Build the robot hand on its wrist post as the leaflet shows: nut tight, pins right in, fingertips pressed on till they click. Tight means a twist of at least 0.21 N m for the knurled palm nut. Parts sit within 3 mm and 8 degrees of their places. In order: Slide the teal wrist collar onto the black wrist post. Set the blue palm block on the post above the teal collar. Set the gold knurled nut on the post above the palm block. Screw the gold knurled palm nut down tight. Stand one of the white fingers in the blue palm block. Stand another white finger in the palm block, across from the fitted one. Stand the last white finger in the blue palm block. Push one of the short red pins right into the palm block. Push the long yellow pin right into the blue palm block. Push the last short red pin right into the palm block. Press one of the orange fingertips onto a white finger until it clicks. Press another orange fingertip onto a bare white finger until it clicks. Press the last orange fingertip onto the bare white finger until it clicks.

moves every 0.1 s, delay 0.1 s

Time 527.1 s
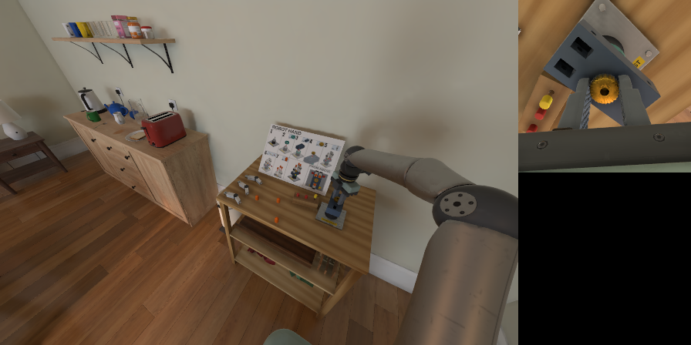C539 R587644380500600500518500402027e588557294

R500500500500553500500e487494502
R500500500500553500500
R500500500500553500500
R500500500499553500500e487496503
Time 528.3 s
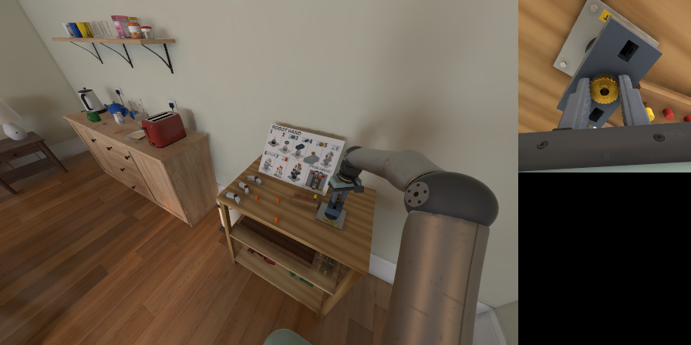C539 R587644380500600500401500484035e575552297

R500500500500469500500e511503497
R500500500500454500500
R501500500500448500500
R499500500500447500500
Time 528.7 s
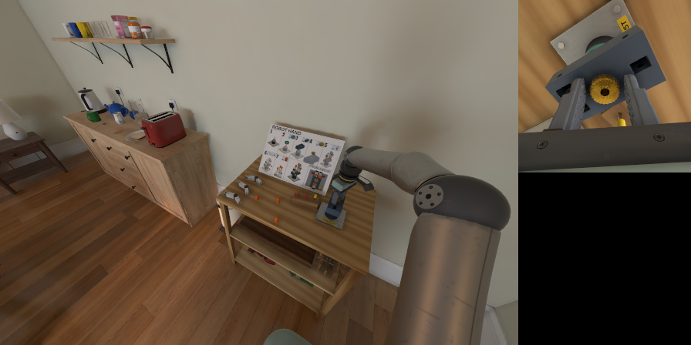C539 R587644380500600500429500429038e580553296

R500500500500446500500e516506497
R500500500500446500500
R500500500500447500500
R499500500500447500500e515507497
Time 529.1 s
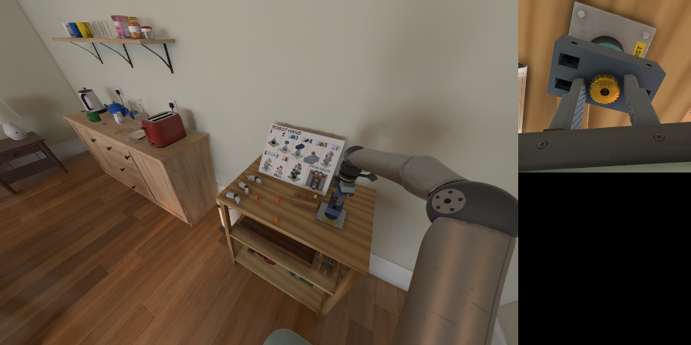C539 R587644380500600500505500400038e586556294

R501500500500446500500
R501501500500446500500
R499500500500447500500
R500500499500447500500e515510498
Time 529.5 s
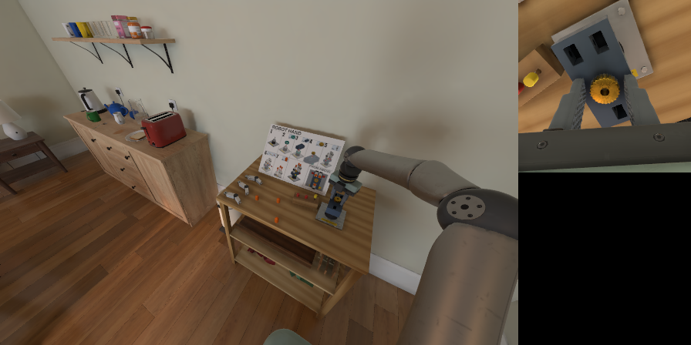C539 R587644380500600500577500437038e592559293

R501500500500447500500
R500500500500447500500
R499500500500446500500e513511500
R500501500500446500500
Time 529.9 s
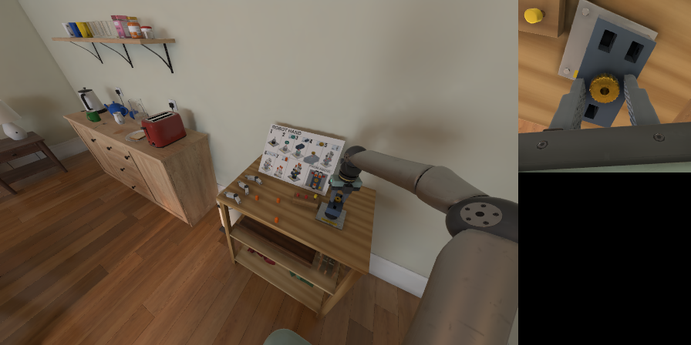C539 R587644380500600500599500515038e598564293

R501501500500447500500
R499500500500447500500e512513500
R500500500500446500500
R500500500500446500500
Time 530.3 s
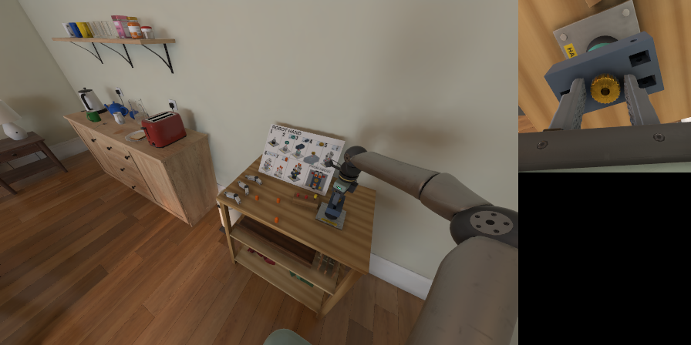C539 R587644380499600500556500583038e603569292

R499500500500447499500e510513500
R500500500500447500500
R501501500500447500500
R500500500500446500500
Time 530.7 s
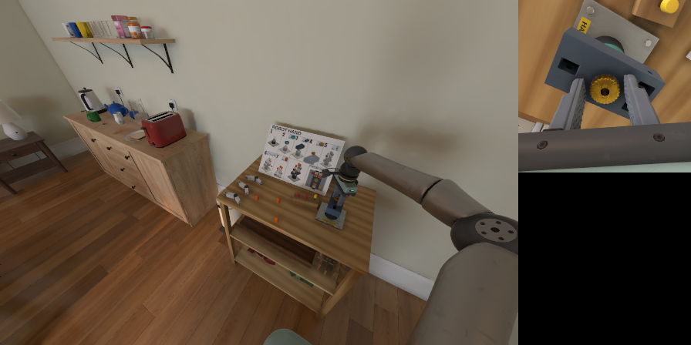C539 R587644380500600500486500599038e607574293

R499500500500446500500e508513501
R500500500500451500500
R500500500500470500500
R500500500500490500500
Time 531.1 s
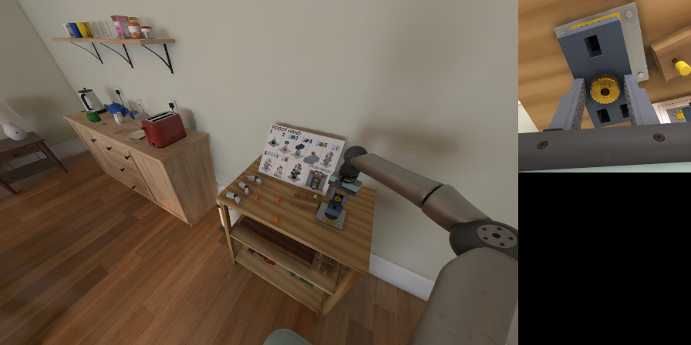C539 R587644380500600500421500561038e610579293

hold
hold
R500500500501506500462
R500500500501515500500
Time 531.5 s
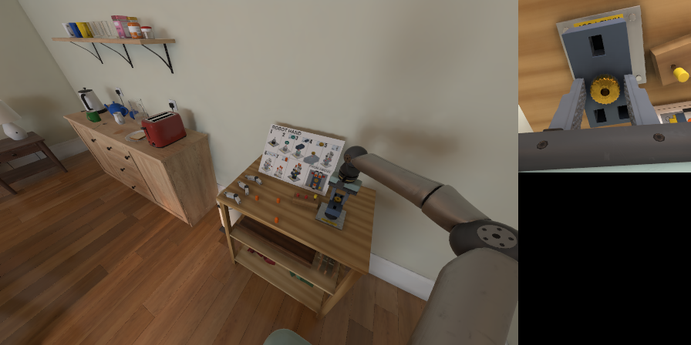C539 R587644380500600500421500561038e610579293

R500500500500531500500e497496500
R500500500499546500500
R500500500499552500500
R500500500500553500500e493489500
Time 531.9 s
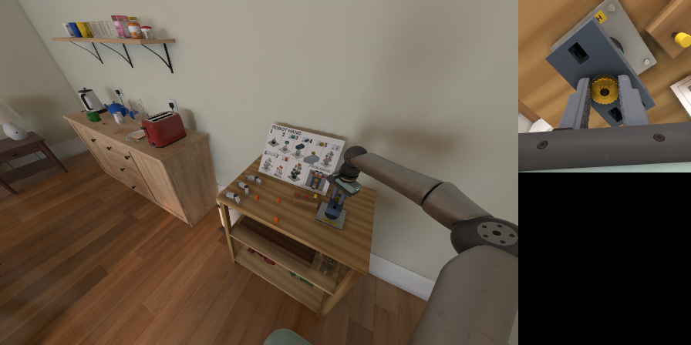C539 R587644380500600500464500593027e608576293

R500500500500553500500
R500500500500554500500
R500500500500554500500e491489500
R500500500500553500500
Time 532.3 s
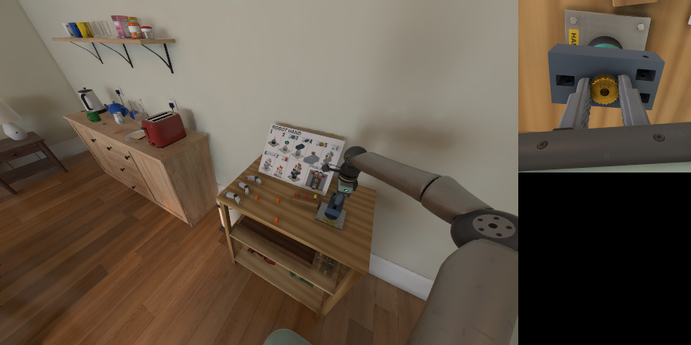C539 R587644380500600500545500589027e605570293

R500500500500553500500
R500500499500554500500e489489501
R500500499500554500500
R500500499500554500500
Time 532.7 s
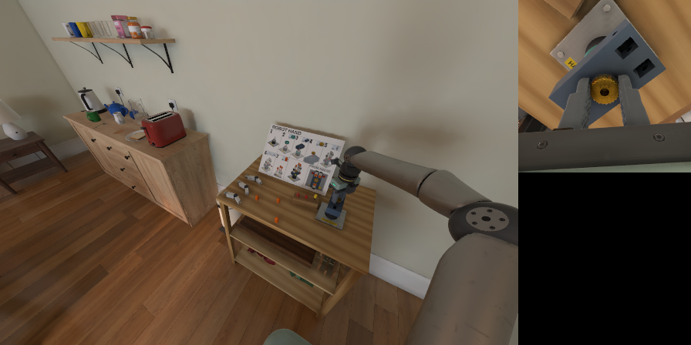C539 R587644380500600500596500527027e600565293

R500500499500553500500e489490502
R500500499499553500500
R500500499500554501500
R500500499500554501500
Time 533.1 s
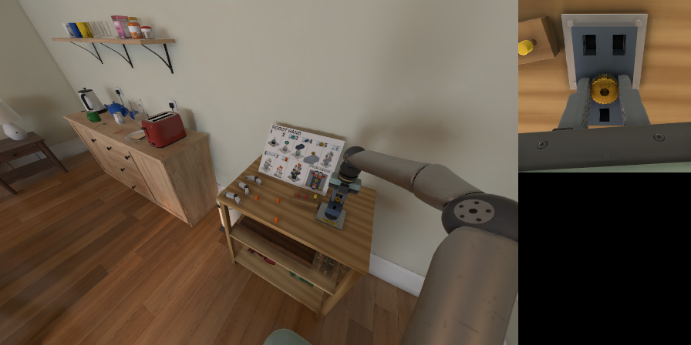C539 R587644380500600500579500438027e593560293

R500500499500553500500e488493502
R499500500500553500500
R499500500500553500500
R499500500500553500500
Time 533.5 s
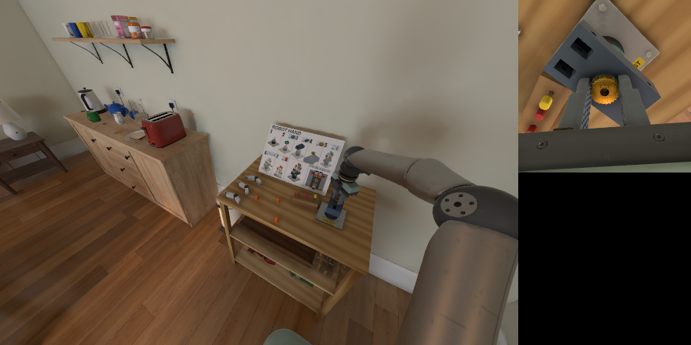C539 R587644380500600500518500402027e588557294

R500500500500554500500e488495502
R500500500500554500500
R500500500500554500500
R499500500500552500500
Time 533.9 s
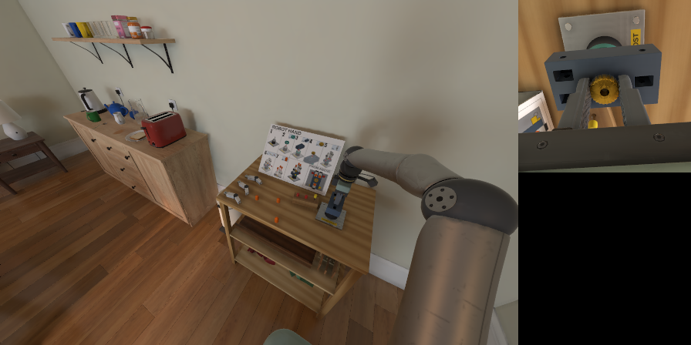C539 R587644380500600500432500427028e580554296

R500500500500539500500
R500500500500525500500
R500500499500519500500e498499500
R500500500500518500500
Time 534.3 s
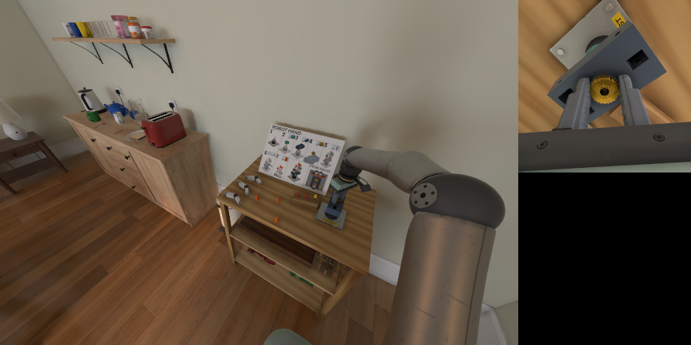C539 R587644380500600500406500465028e577552296

R500500500500518500500
R500500500500517500500
R500500499500511500500
hold
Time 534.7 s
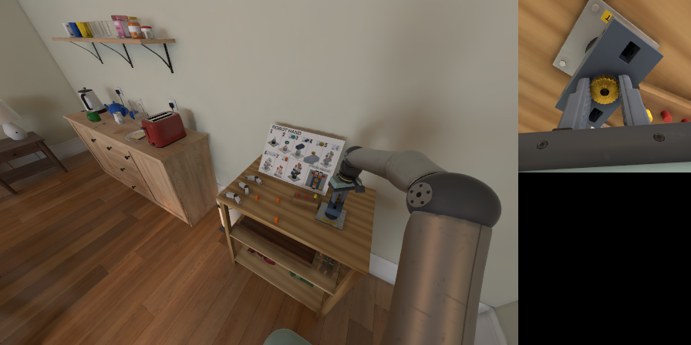C539 R587644380500600500401500487027e575552297

hold
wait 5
R499500500500508500500e493498502
R499500500500514500500e486497503
R499500500500511500500
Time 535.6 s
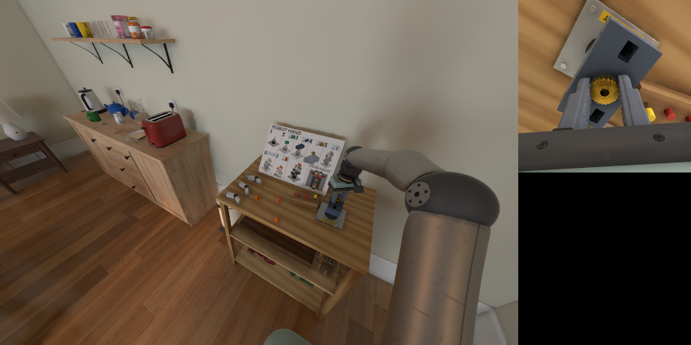C539 R587644380500600500400500495027e572552297

hold
hold
R499500499500501500513e496499501
R499500499500500500500e494499501
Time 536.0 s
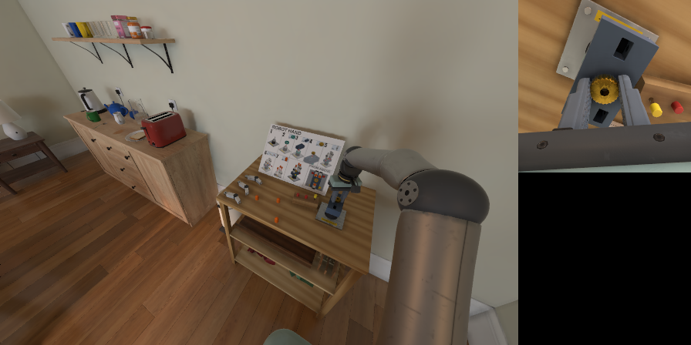C539 R587644380500600500400500501032e571551297

R500500500e497499501
hold
hold
hold
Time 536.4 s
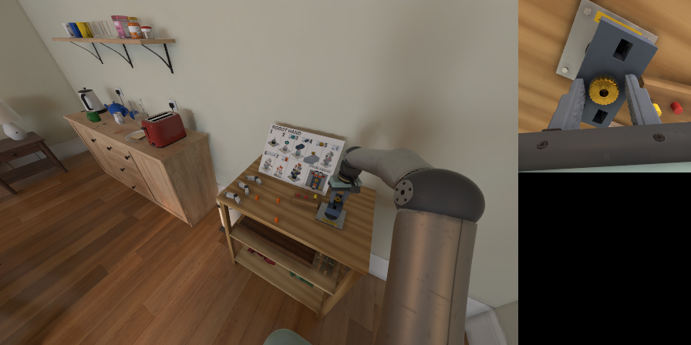C539 R587644380500600500400500501040e570551298

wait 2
R500491500e494497498
R499481500e490494496
R492474504502498501500e492492494
R484474509505495503500e495491492
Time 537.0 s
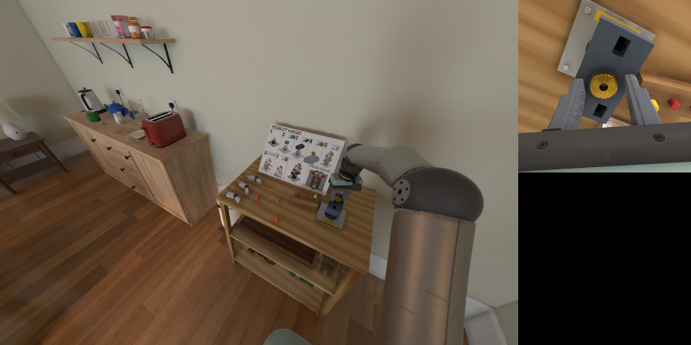C539 R586638380500600501400500501040e567549296

R474477517508493505500
R465481524511491507500
R459491528512490507500
R457500530512491506500
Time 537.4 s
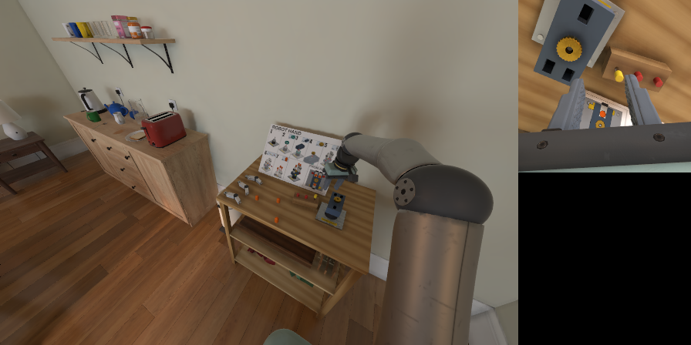C539 R573629389491599514401493488040e565547295

R457508531511491506500
R458512530511491505500
R457513530512492504500
R457514529512493504500
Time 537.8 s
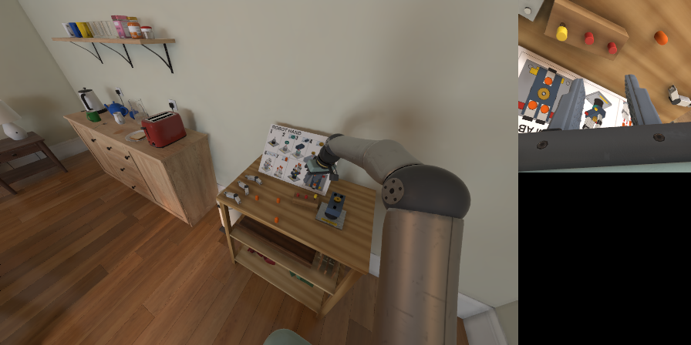C539 R554633402480594529405488473040e563551300

R458515528512493504500e498514514
R458515527512493503500e498516515
R458516527512493502500
R457517528512493502500
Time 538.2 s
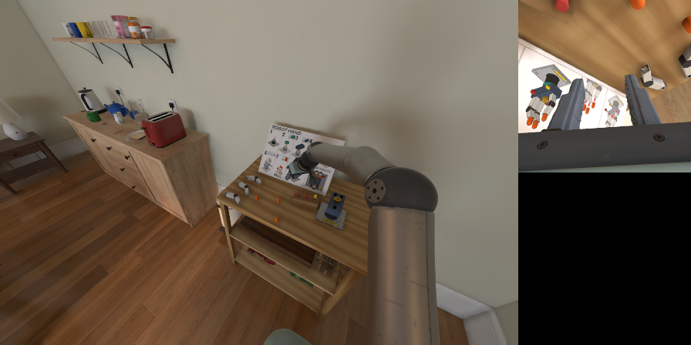C539 R535639415472586542409490460040e560558307

R458516528512493503500
R458516527513493503500
R459516527513494502500
R461516525512494502500
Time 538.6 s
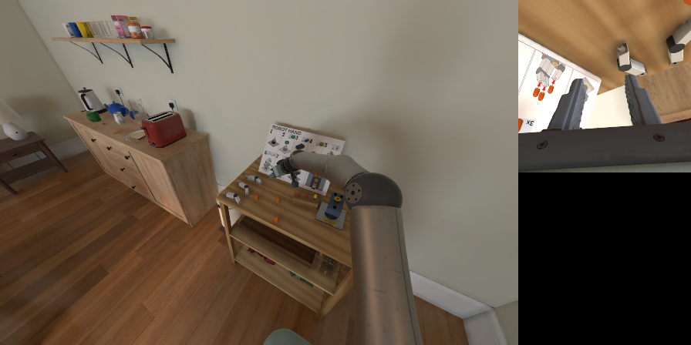C539 R518645426465578552413494450040e557566313

R470513520509496502500
R480508514507498501500
R489504507
R497501502501499500500
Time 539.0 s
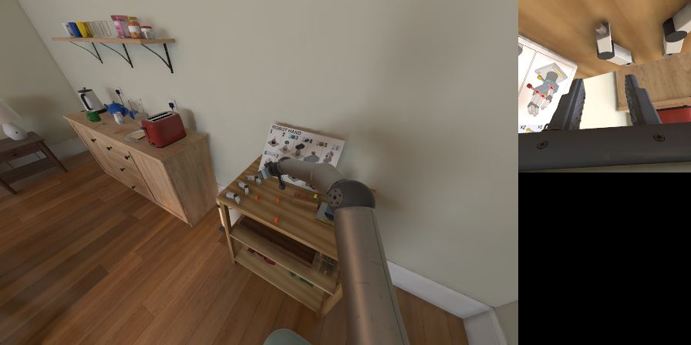C539 R504651435459568560417500444040e553577320

hold
hold
R498508502
R497516505
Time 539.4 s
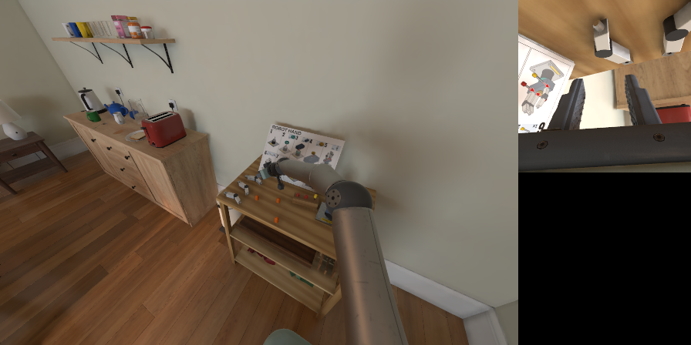C539 R504651435459568560417500444040e553577320

R495522508
R495524509
R495524508
R495521507
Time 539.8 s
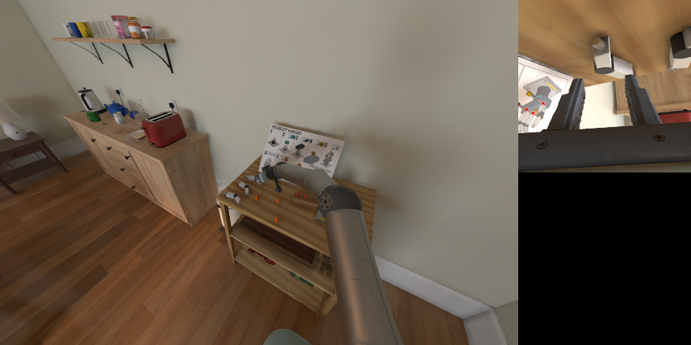C539 R502661439459569560417500444040e550588324

R495517506
R497514505
R499508503
hold
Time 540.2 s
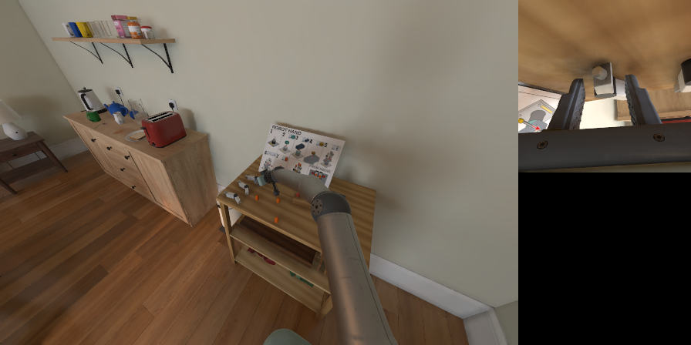C539 R500668441459568560417500444040e548594326

hold
R500499500500500500460
R500500500
hold
